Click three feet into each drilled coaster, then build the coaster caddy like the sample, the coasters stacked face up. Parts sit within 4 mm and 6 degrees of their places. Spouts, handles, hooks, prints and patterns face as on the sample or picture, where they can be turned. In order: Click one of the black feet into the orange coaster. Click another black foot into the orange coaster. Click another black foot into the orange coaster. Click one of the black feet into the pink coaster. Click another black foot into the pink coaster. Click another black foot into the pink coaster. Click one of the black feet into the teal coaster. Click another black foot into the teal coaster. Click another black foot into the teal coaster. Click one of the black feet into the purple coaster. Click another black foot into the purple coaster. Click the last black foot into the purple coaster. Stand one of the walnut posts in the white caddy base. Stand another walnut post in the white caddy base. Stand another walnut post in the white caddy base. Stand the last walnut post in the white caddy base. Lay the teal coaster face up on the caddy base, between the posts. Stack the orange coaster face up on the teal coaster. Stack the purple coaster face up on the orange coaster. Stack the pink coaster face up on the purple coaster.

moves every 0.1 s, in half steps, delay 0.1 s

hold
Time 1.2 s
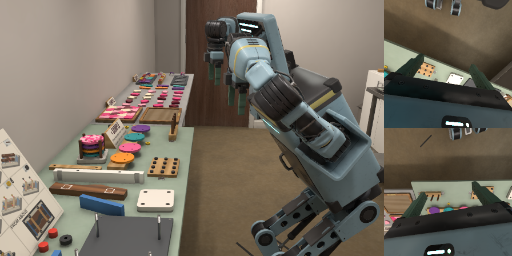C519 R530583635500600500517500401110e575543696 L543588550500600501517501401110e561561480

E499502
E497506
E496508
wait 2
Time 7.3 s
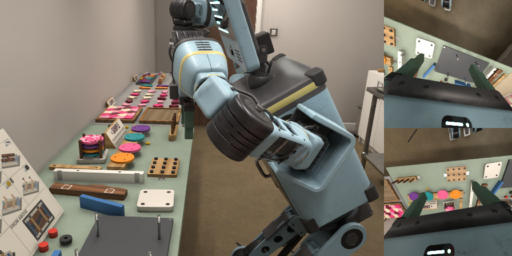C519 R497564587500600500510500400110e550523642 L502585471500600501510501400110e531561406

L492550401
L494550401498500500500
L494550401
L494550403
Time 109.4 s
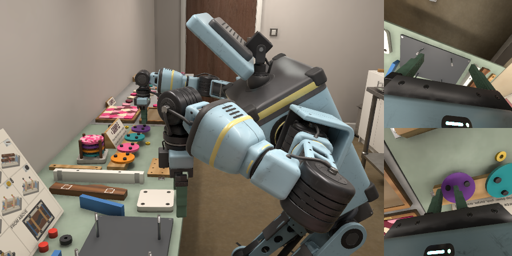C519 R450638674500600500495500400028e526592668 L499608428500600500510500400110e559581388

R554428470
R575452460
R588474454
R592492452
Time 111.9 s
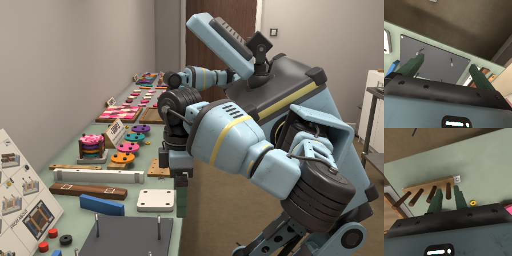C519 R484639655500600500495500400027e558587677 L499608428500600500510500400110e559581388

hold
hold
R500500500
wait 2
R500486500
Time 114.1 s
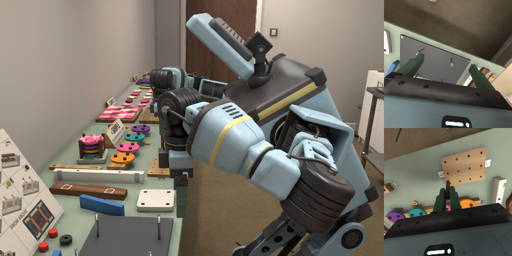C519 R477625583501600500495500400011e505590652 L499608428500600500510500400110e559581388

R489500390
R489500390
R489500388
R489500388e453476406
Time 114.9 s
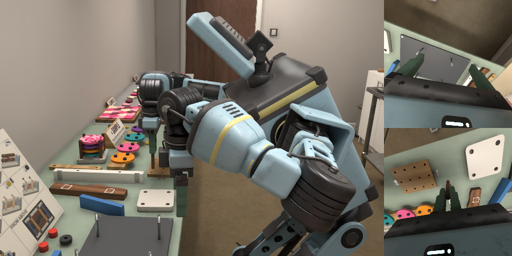C519 R473626536501600500495500400011e484584610 L500608428500600500510500400110e559581388

R489498388e488490395
R491502390e496488393 Le498500500
R490500394
R490500404
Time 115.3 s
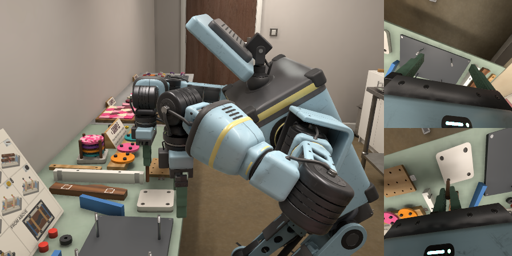C519 R471625512500600500495500400011e483581587 L499607428500600500510500400110e559581388

R492512420
R494514444
R497516466
R498514486
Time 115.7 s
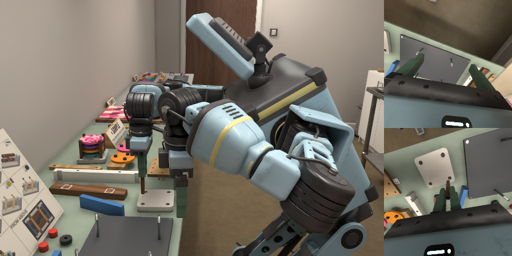C519 R469628499500600500495500400011e485583573 L499608428500600500510500400110e559581388

R499510496
hold
hold
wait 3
R500510502502500500500
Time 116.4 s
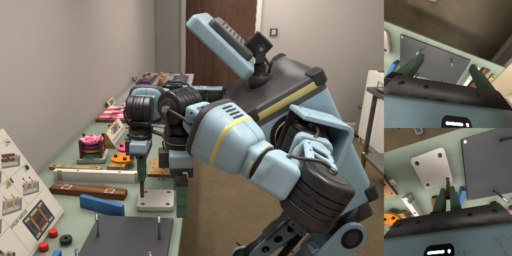C519 R469629498500600499495499400011e485584573 L499608428500600500510500400110e559581388

R501520504
R500526502502500498500
R500522502
R500516500
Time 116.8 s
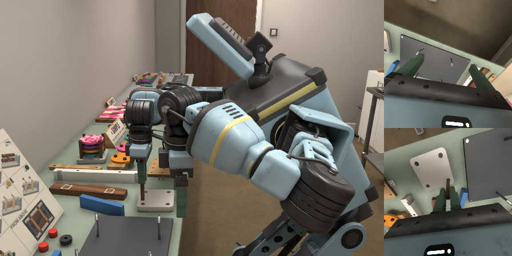C519 R469633499501600500495501400011e485586573 L499608428500600500510500400110e559581388

R500514500
R500512500
R500512500
R500516500e500502500
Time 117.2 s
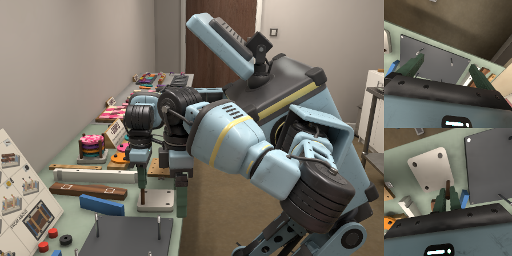C519 R469635499501600500495500400011e485587573 L499608428500600500510500400110e559581388

R500526500
R500526500
R500530502
R500524502
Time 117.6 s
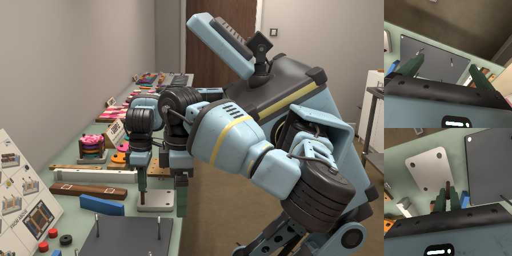C519 R469638498501600500495500400011e485588573 L500608428500600500510500400110e559581388

hold
R500514502
R500508502
R500502502
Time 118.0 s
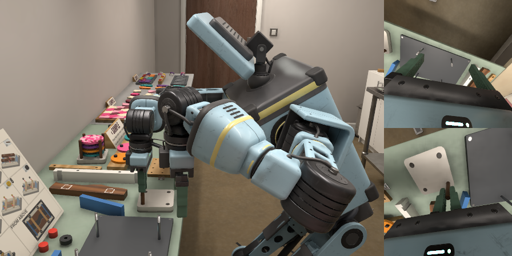C519 R469639499501600500495500400011e485588574 L500608428500600500510500400110e559581388

R500498500
hold
hold
R500498502500500500516
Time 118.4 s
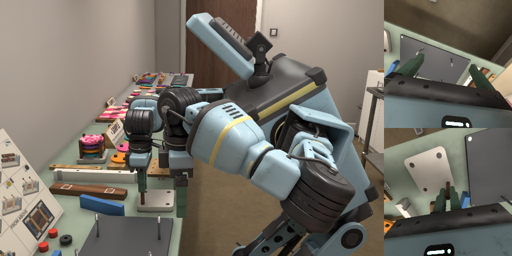C519 R469639498501600500495500400011e485588573 L499608428500600500510500400110e559581388

hold
hold
hold
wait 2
R500486500
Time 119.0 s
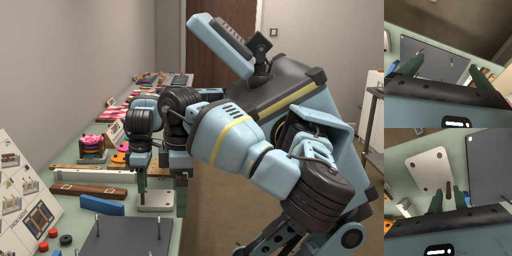C519 R469638499501600500495500400027e485588573 L499608428500600500510500400110e559581388

R500468502
R501448510
R502438524
R505450558e491470558
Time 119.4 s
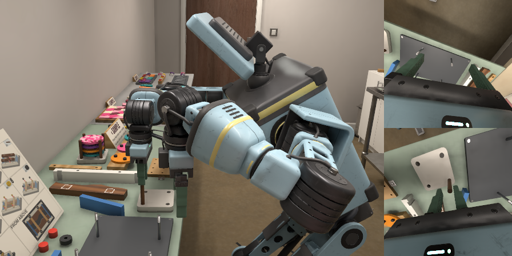C519 R470629501501600500495500400027e485584576 L499608428500600500510500400110e559581388

R508472592e487480591
R509490610 Le498502500
R509498610
R511504610
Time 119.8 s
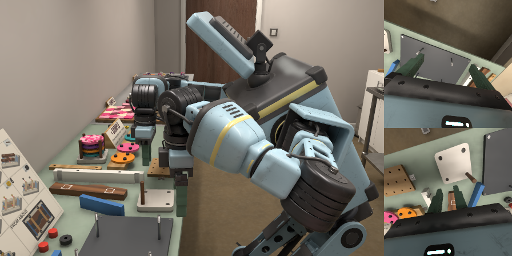C519 R472625522501600500495500400027e483583597 L500608428500600500510500400110e559582388

R511498610e513502609
R511502612e521500610
R509500610
R509500610
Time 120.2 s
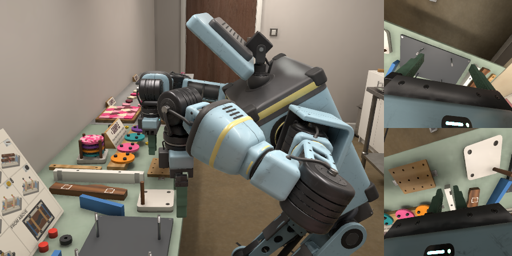C519 R474625546501600500495500400027e487583620 L499608428500600500510500400110e559582388

R511500610
R511500610500500500500
R511500610
R511500610e564502591
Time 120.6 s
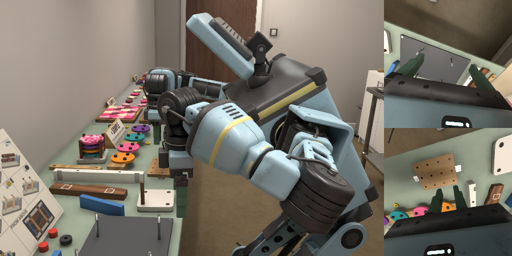C519 R476625569500600499495499400027e497586642 L499608428500600500510500400110e559582388

R509500610e569502585
R509500610e574502578
R511500610
R511500610
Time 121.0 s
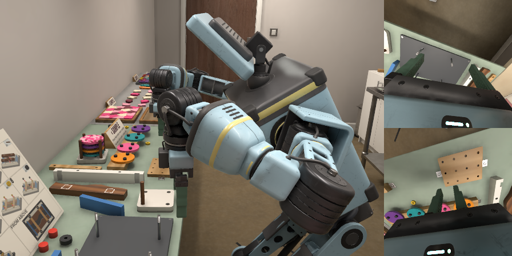C519 R478625593500600499495499400027e513586659 L499608428500600500510500400110e559581388

R511502610
R511500610
R511498610
R511500610
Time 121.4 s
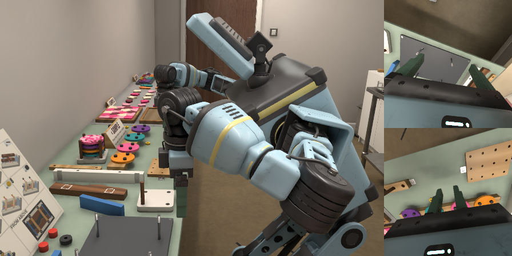C519 R480625616500600499495499400027e532588671 L499608428500600500510500400110e559581388

R509500610
R509500610
R511500610
R510502608
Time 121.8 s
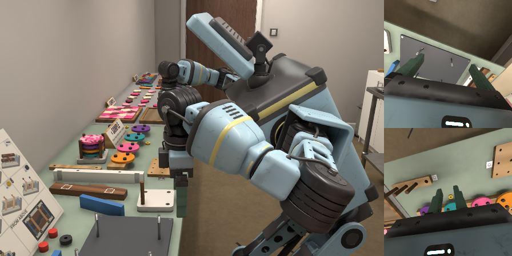C519 R483625640500600499495499400027e548588676 L499608428500600500510500400110e559581388

R510504608
R510514604
R510528596e537504506
R507548562e525506504
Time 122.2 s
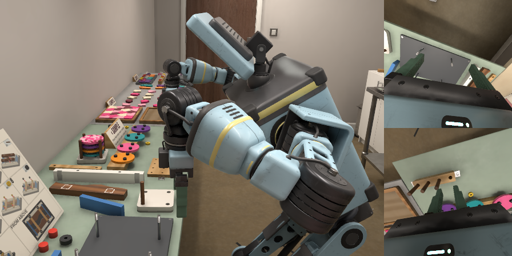C519 R485628662500600499495499400027e558588677 L499608428500600500510500400110e559582388

R502560524e514506502
R499552504
R500536500
R500516500
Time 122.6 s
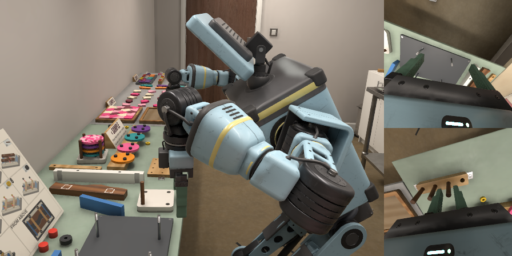C519 R485638665500600500495500400027e560589678 L499608428500600500510500400110e558582388

R500506500
hold
hold
R500500498500500500473
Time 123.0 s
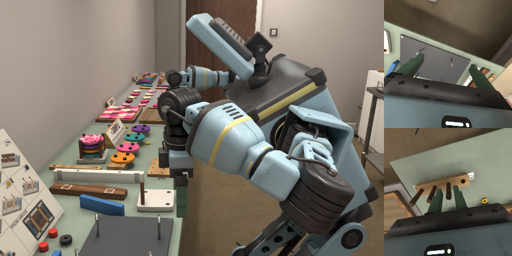C519 R485639665500600500495500400027e561589678 L499608428500600500510500400110e558582388

hold
hold
hold
hold
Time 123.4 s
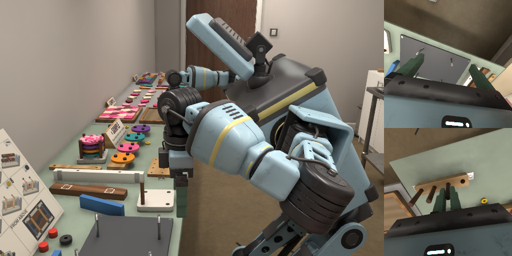C519 R485639665500600500495500400011e560589678 L499608428500600500510500400110e558582388

hold
R500486500
R500468498
R500448490
R500436476
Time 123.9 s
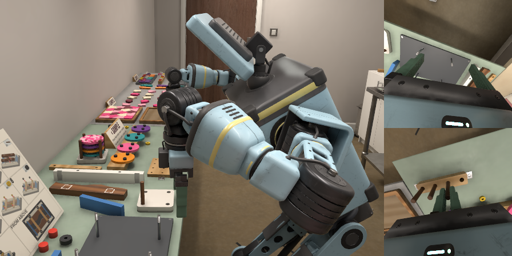C519 R485633665500600500495500400011e560588677 L499608428500600500510500400110e558582388

R499446441
R500468409
R502488393
R502498391
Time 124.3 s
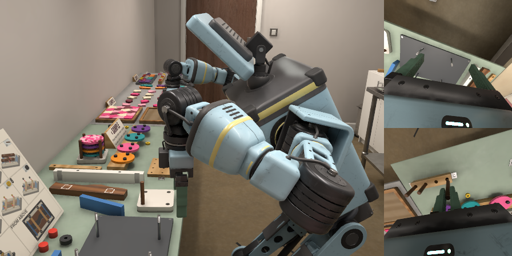C519 R485625648500600500495500400011e554588677 L499608428500600500510500400110e558582388

R502500391
R502500391
R502500391e435494482 Le500500502
R502500391e426494477
